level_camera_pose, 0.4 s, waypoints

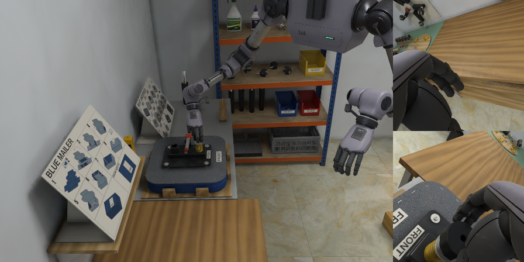R -57 937 1466, -1 100 1, 11 1 -99, 54, tips 15 12 125, 24 82 125, 5 81 125, -11 40 66, -27 38 59. L 439 726 915, 0 100 0, 74 0 67, 60, tips 15 -9 125, 24 -85 126, 5 -85 125, -14 -85 122, -36 -85 110. Base. Camera 1143, -4 52 85, 100 7 0
R486734616499600501511501401054t500500500i500500500m500500500r500500500l500500500 L610682479500600500574500567060t500500500i500500500m500500500r500500500l500500500 B500500500

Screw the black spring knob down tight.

R485734617500600500583500444055i500501500r500500499
